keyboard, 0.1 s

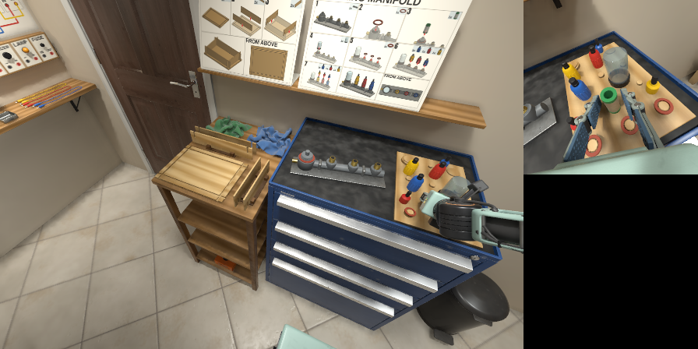R 534 562 421, 50 61 62, 78 -1 -63, 46. Base. Camera 607, 0 72 69, 100 0 0

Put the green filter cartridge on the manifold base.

-
